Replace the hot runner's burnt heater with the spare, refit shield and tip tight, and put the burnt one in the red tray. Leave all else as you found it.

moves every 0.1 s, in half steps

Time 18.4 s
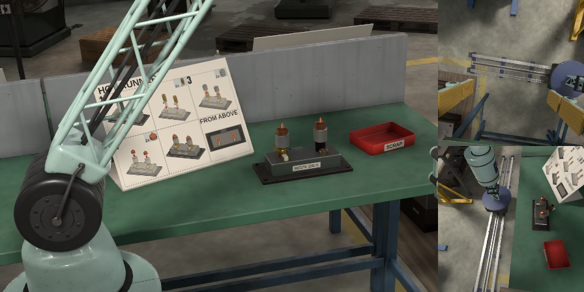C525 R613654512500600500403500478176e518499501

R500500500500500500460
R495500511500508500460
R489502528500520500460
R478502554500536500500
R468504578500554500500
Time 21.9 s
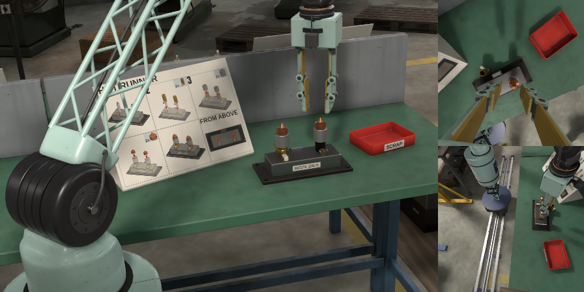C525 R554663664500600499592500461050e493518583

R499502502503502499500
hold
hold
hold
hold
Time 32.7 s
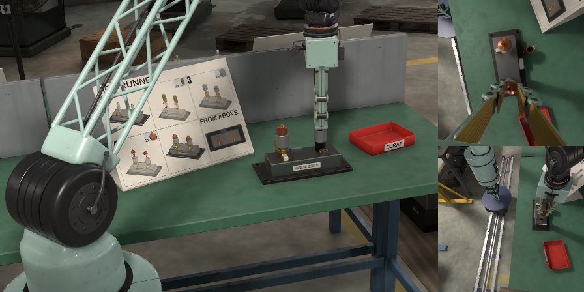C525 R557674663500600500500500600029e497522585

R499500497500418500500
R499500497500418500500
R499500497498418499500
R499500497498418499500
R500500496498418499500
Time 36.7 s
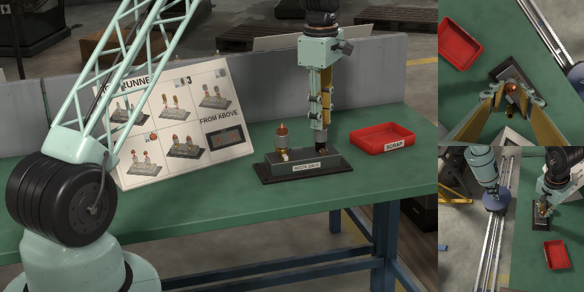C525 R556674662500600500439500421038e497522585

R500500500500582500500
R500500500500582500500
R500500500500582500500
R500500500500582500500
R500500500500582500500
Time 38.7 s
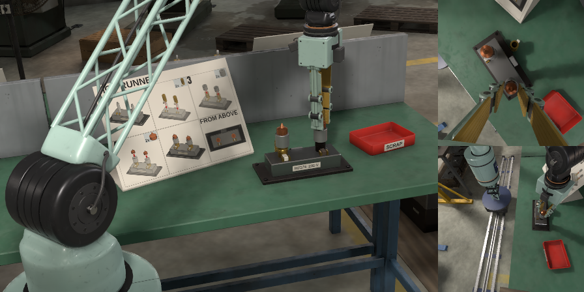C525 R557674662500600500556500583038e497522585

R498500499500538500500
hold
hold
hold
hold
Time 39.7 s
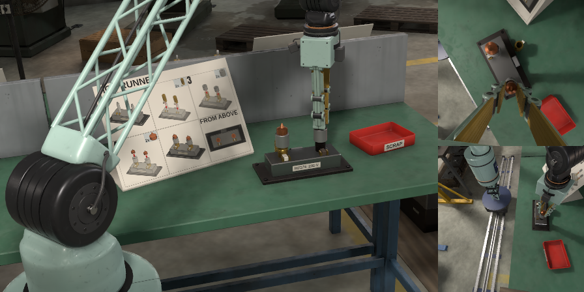C525 R557674662500600500530500595028e497522586

R498500499500418500500
R499500497500418500500
R499500497500418500500
R499500497500416500500
R497500497500416500500
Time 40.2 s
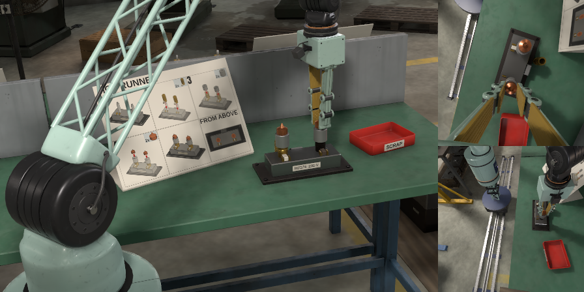C525 R557674663500600500456500590028e497522586

R497500497500418500500
R498500495500418500500
R500500496497418501500
R500500496497418501500
R500500496498418499500
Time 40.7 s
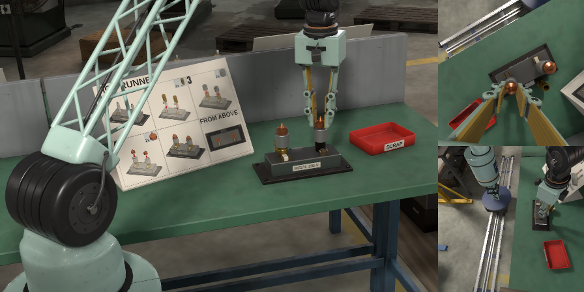C525 R556674663500600500409500541028e497522585

R500500494500416500500
R500500494498416499500
R500500494498418499500
R502500494498418499500
R502500494498418499500
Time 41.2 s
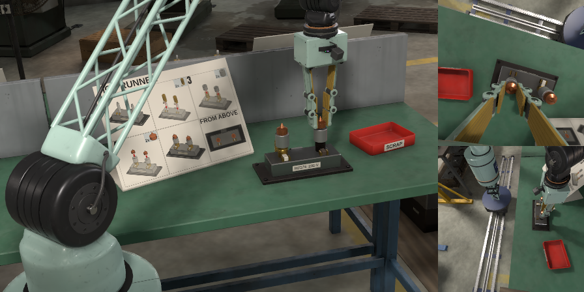C525 R556674663499600501409500459028e497522585

R502500494498416499500
R502500494499418497500
R504500495499418497500
R504500495499416497500
R504500495499416497500
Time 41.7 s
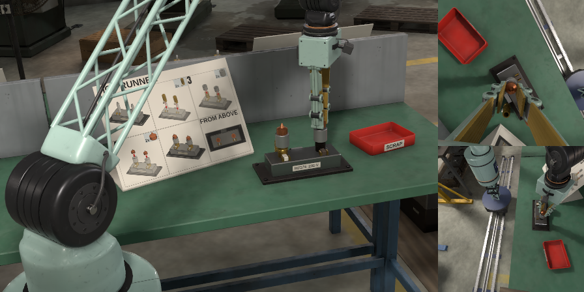C525 R556674663499600501463500407028e497522585

R503500497499418497500
R503500497499418497500
R505500498500418500500
R505500498501418498500
R505500498501418498510
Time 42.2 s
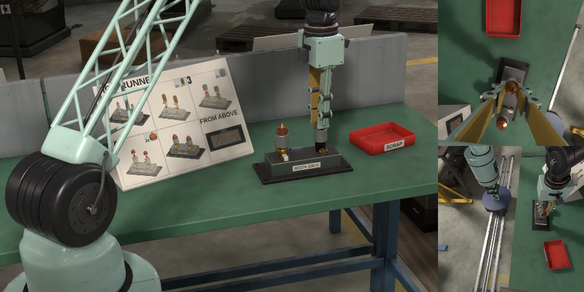C525 R556674662499600500531500405028e497522585

R504500500501438498500
R504500500499472497500
hold
R498500499500500500500
hold
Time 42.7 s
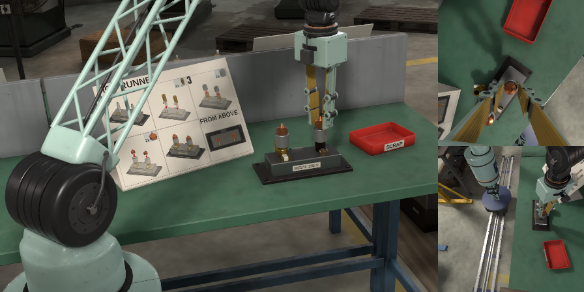C525 R556674662500600500562500422039e497522585

R500500500
hold
hold
R500500500500506500500
R500500500500534500500
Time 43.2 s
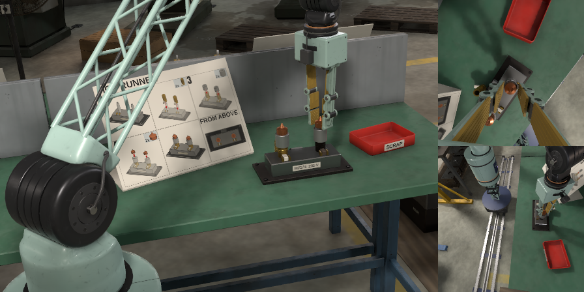C525 R556674662500600500559500419039e497522585

R500500500500564500500
R500500500500580500500
R500500500500584500500
R500500500500582500500
R500500500500582500500
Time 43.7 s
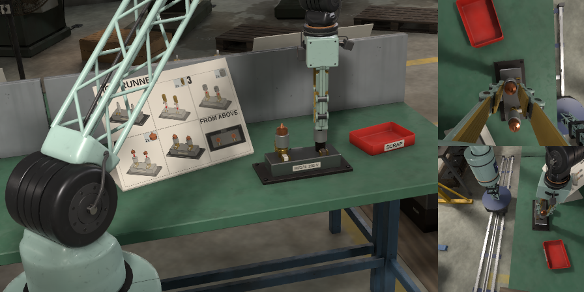C525 R556674662500600500496500400039e497522585

R500500500500582500500
R500500500500582500500
R500500500500582500500
R500500500500582500500
R500500500500582500500
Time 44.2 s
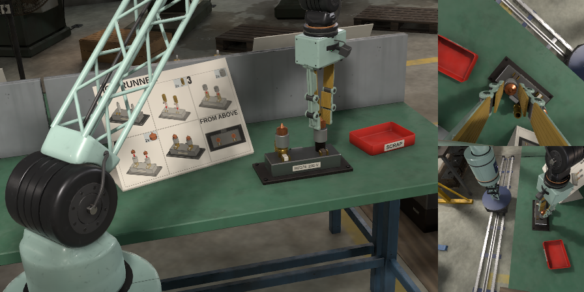C525 R556674662500600500423500437039e497522585

R500500500500582500500
R500500500500582500500
R500500500500582500500
R500500500500582500500
R500500500500582500500
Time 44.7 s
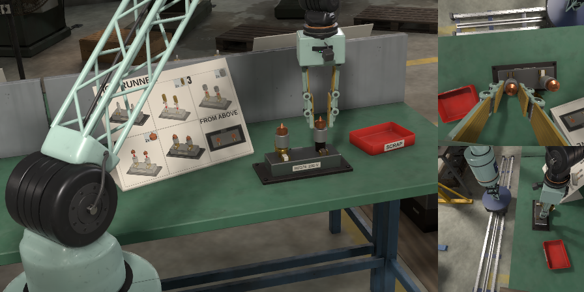C525 R556674662500600500400500509039e497522585

R500500500500580500500
R500500500500580500500
R500500500500582500500
R500500500500582500500
R500500500500582500500
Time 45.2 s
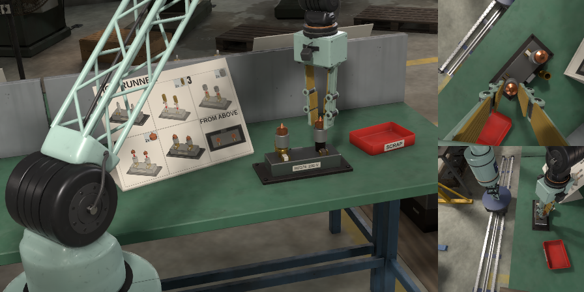C525 R556674662500600500434500575039e497522585

R500500500500582500500
R500500500502582501500
R500500500502582501500
R500500500500582500500
R499500502500580500500
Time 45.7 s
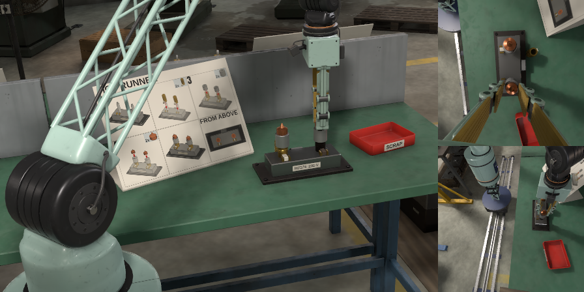C525 R556674662500600500505500600039e497522585

R500500500500580500500
R500500500500582500500
R500500500500582500500
R500500500500570500483
R500500500500538500500
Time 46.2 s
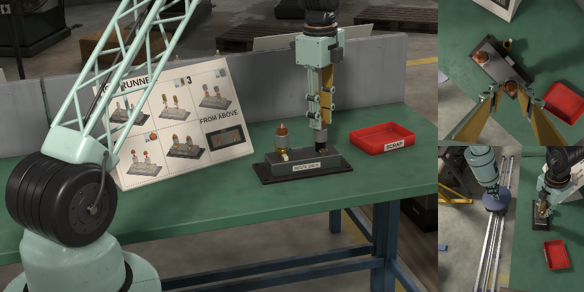C525 R556674662500600500568500574039e497522585

hold
hold
hold
hold
R500500500500486500500
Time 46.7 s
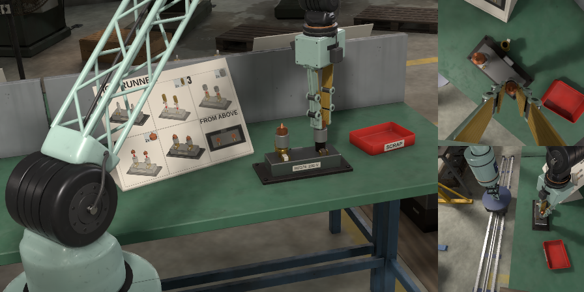C525 R556674662500600500568500573029e497522585

R500500500500456500490
R500500500500430500500
R500500500500418500500
R499500497500418500500
R499500497500418500500
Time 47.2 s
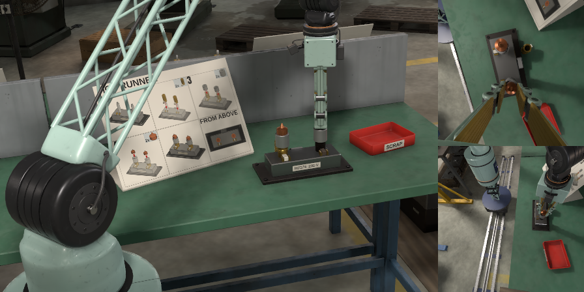C525 R557674662500600500508500600029e497522585

R499500497500418500500
R499500497500418500500
R499500497500418500500
R499500497500418500500
R499500497500418500500
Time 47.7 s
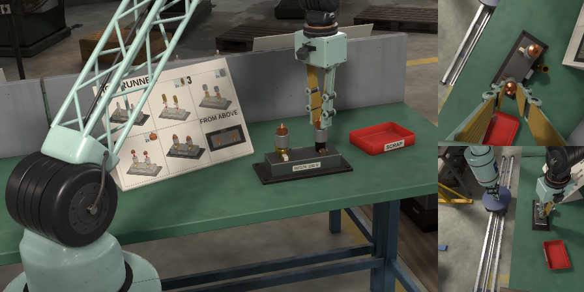C525 R556674663500600501436500577029e497522585

R500500496498418499500
R500500496498420499500
R500500496498418499500
R500500496498418499500
R500500496498418499500
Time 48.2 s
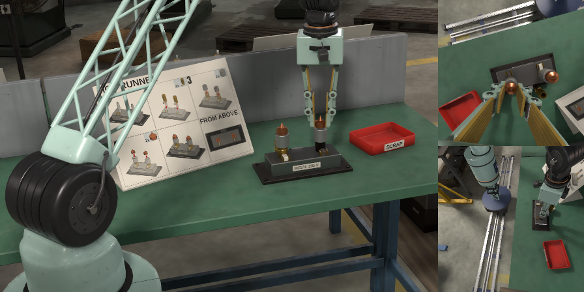C525 R556674663500600501402500519029e497522585

R500500496498418499500
R502500496498418499500
R502500494498418499500
R502500494498418499500
R502500494499418497500
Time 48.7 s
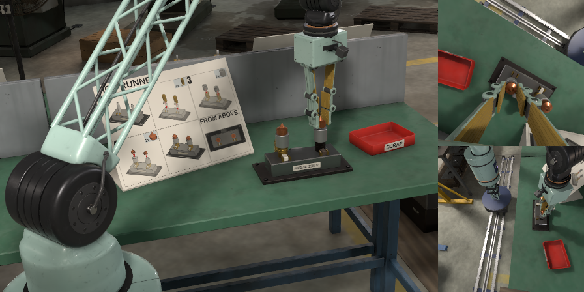C525 R556674663499600500421500439029e497522585

R502500496499418497500
R502498496499418497500
R503498497500418500500
R504496495500418500500
R503496497501418498500
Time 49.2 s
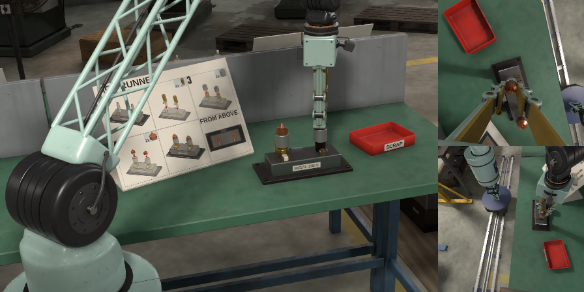C525 R556674663499600500486500401029e497522585

R503496497500418496500
R503494497501418498500
R503494497500418500500
R503492499500418500500
R503496499499440497500
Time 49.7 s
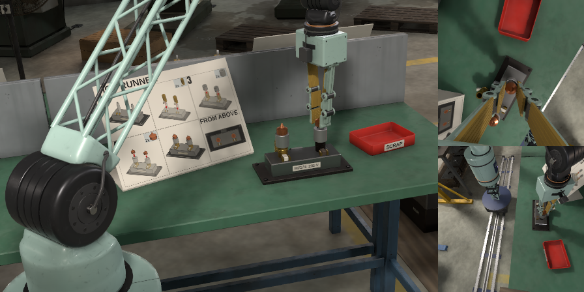C525 R556673662499600500557501418029e497522585

R503498499499472497500
hold
hold
R500498500500502500500
R499484502500508500500
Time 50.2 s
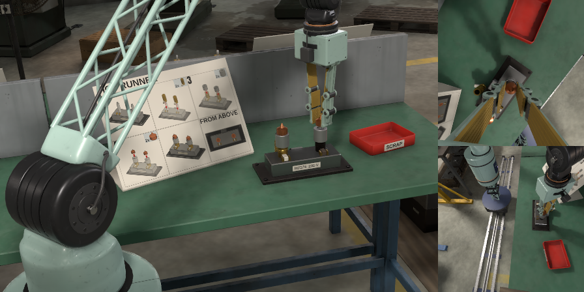C525 R556672662500600500561500421029e497521585

R497470507500516500500
R490466530500538500500
R483476556500560500500
R477494571500570500500
R476506574500572500500
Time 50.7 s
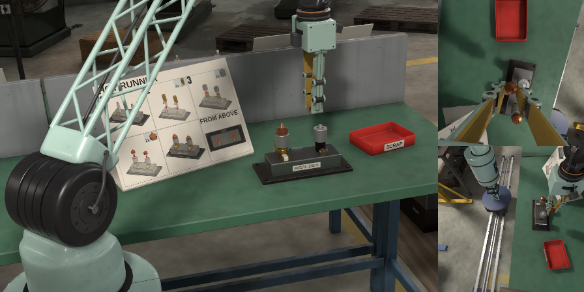C525 R552667674500600499519499402029e494523589

R477522573502574501500
R478532569502576501500
R481548561503576499500
R483560551503576499500
R488572540503578497500
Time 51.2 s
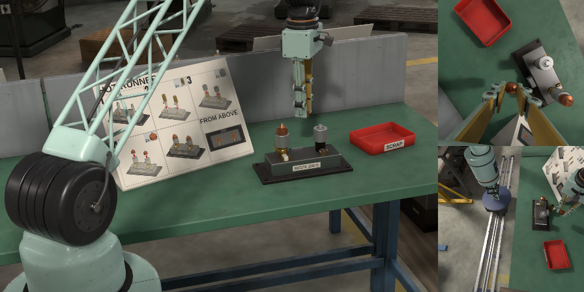C525 R547678690500600498450498413029e493536602

R491576531505578498500
R494580519504578500500
R495580511503576499500
R498576506503564499500
R499564502503546499500
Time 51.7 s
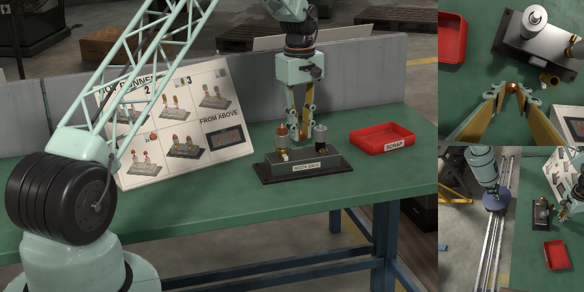C525 R546699695500600499408500462029e495549610

R501548498503526499500
R501532498503508499519
R500516500
R500506500500500500500
hold
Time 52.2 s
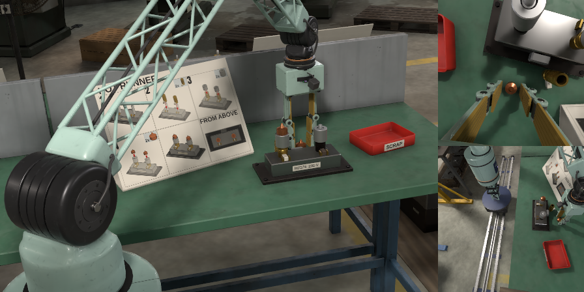C525 R546705694500600500405500469048e496552612

hold
hold
R500480500500500500510
R500458500
R501426498500502500500
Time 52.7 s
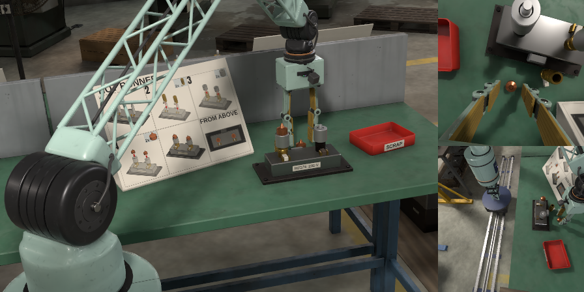C525 R546699694500600500405500469058e496550610

R502408496500504500500
R503392486500504500500
R510394472499506502500
R517408449497506501500
R524426426497506501500
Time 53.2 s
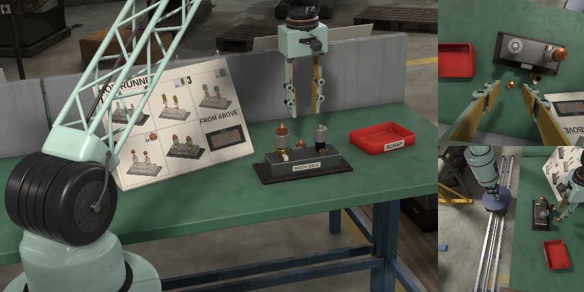C525 R549673686501600501404501474058e492533600

R529448408497506501500
R533472399497506503500
R531498405497506503500
R526516420497506501500
R515538452
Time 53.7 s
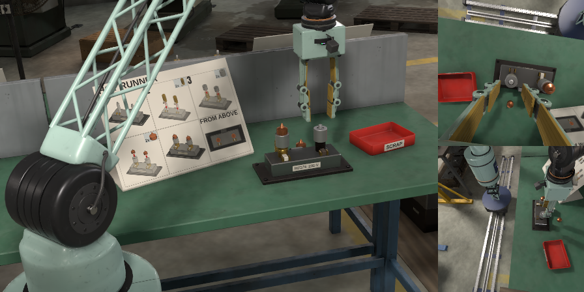C525 R556669665500600502402501479058e495520584

R508554482496502500500
R501556498
R498548499
R498526499
hold
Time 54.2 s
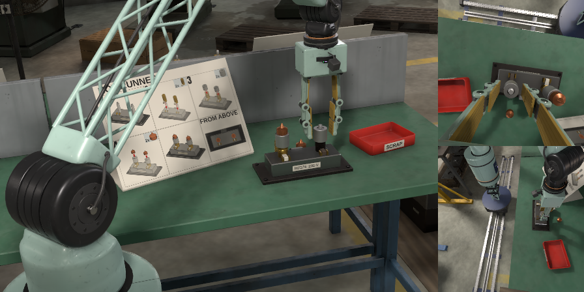C525 R556681662500600500402500479058e499525588

R500500500
R500500500500500500475
hold
hold
hold
hold
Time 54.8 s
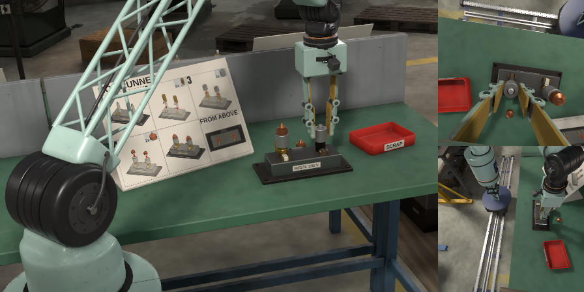C525 R556681662500600500402500479037e499525588

hold
hold
R500500500500500500493
R500500500500500500504
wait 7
R500484500
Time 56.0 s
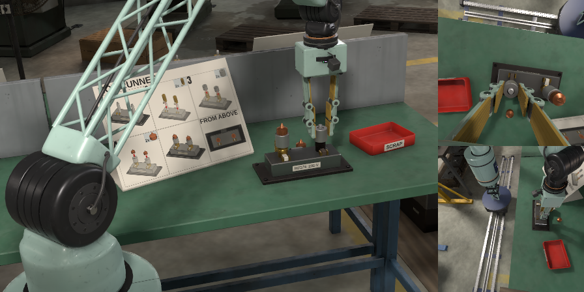C525 R556681662500600500402500479037e499525588

R500464500
R500442500
R501432503
R502436510
R506452526
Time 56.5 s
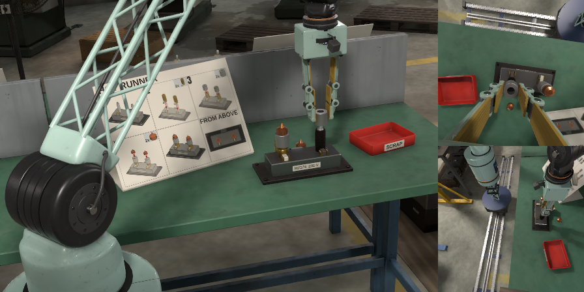C525 R557667663500600500402500479037e495519584

R514474555
R522490583
R526508595
R527524598
R524542594
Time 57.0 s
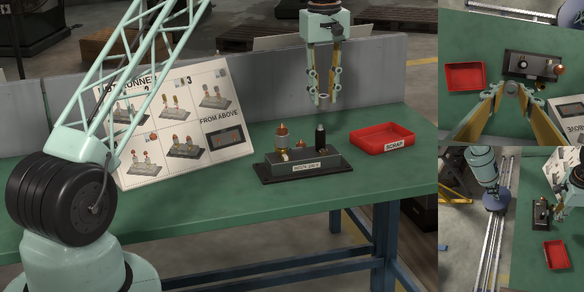C525 R562665683499600498402498479037e499535596

R521560586
R519578570
R517592554
R512600535
R506598522
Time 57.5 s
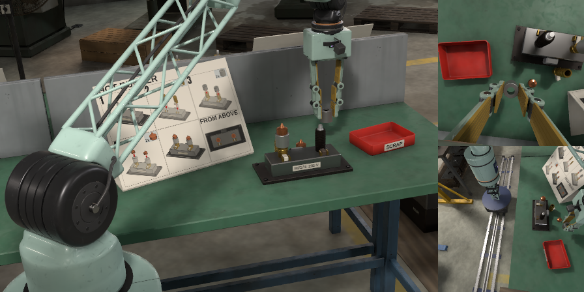C525 R566685700499600498402498479037e505558610

R502586512
R500568504
R500546500
R500530500503500499515
R500516500
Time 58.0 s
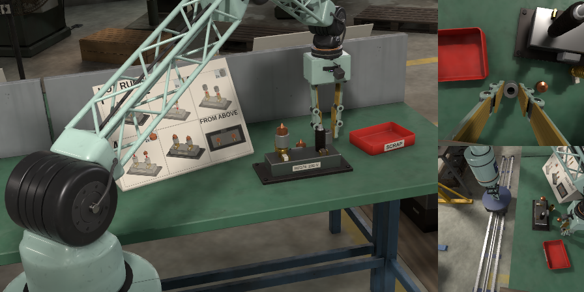C525 R566701701500600499402500479037e507566613

hold
hold
hold
hold
R500482500
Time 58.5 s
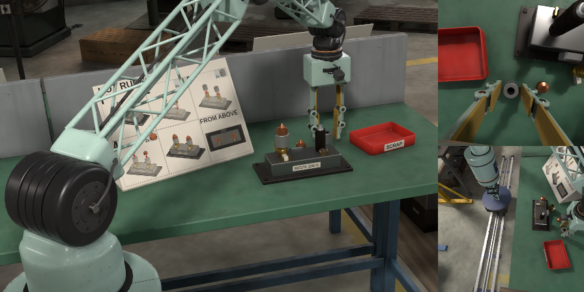C525 R566702701500600500402500479052e507566613

R500462500
R499432497500500500497
R499416493
R496402479
R489402463
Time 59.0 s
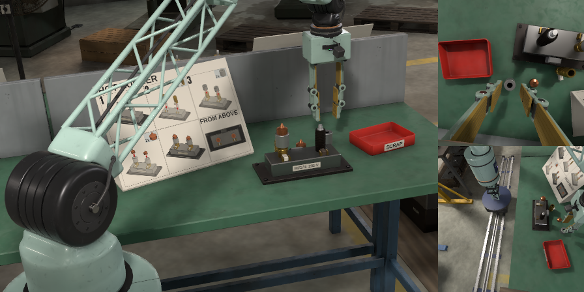C525 R566684699501600501402501479049e504554608

R485416442
R481432425
R477454408
R474472401
R475488397
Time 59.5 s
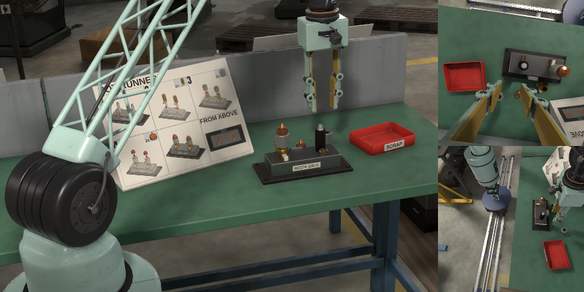C525 R560668676501600502402502479049e498529592

R477502404
R481518425
R489534454
R496552479
R499558493
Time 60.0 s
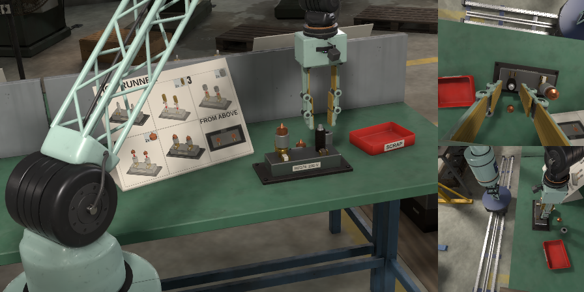C525 R556675662500600501402501479049e497521585

R498554499
R500544500
R500524500
hold
hold
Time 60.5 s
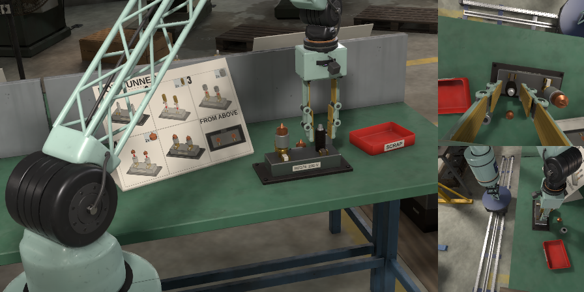C525 R556683662500600500402500479049e499526588

R500500500500502500474
hold
R500500500500500500500
hold
hold
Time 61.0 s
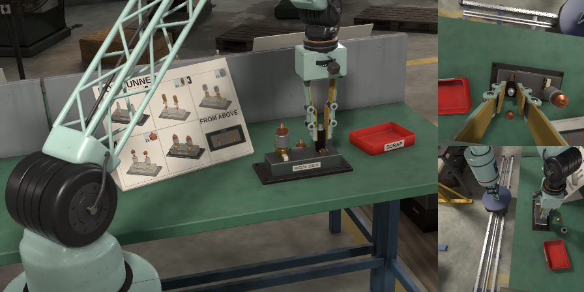C525 R556683662500600500402500480027e499526588

hold
R500498500500500500493
R500498500500500500504
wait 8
R500498500
hold
hold
R500480500
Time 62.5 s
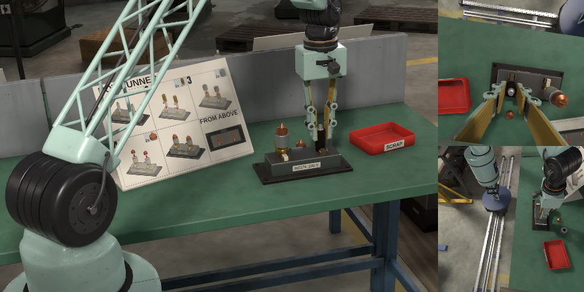C525 R556683662500600500402500480027e499526588

R500462500
R500442500500508500500
R500436500500516500500
R500428500500520500500
R502428501500522500500
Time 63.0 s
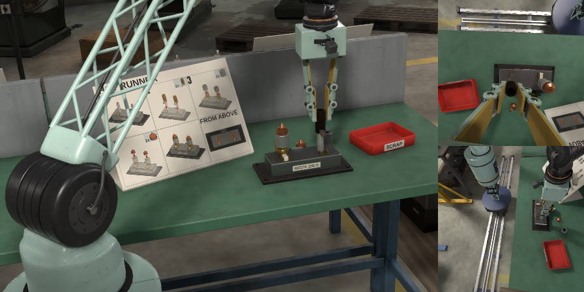C525 R556669662500600500401500489027e496520584

R507438505500520500500
R514452508497520501500
R538468524499524502500
R564480539500528500500
R582494549500532500500
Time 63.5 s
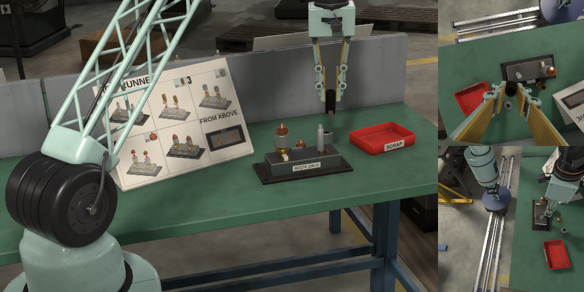C525 R564657667500600500401500512027e498521584

R590502554501536498500
R594508556503538497500
R592516555503536497500
R590528554503536497500
R586538553504536495500
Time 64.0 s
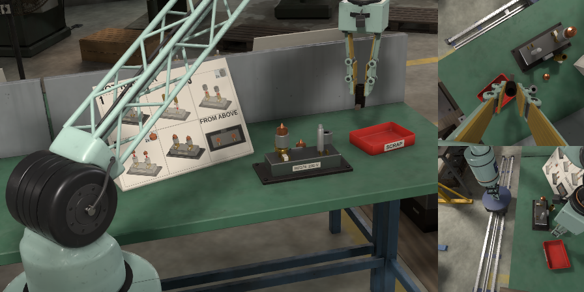C525 R587659681498600498410499544027e514547595

R578554547504536495500
R569566543504536495500
R554580533503534497500
R536584523502532496500
R521570513502526496500
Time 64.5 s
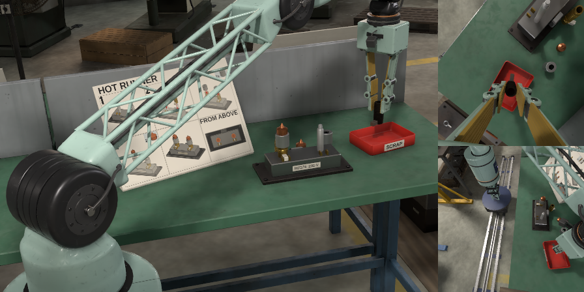C525 R603679691499600499431500572027e526578604

R510552506503518497500
R504526502503510497500
hold
hold
hold
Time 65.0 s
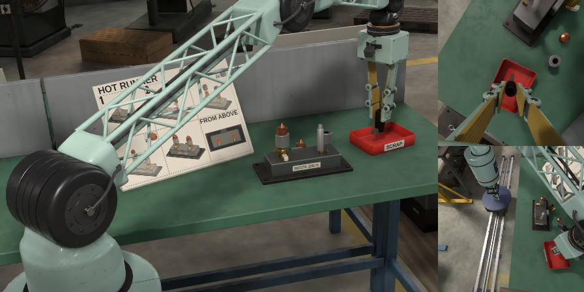C525 R604684692500600500435500576027e526580605

hold
hold
R500500500
hold
R500500500
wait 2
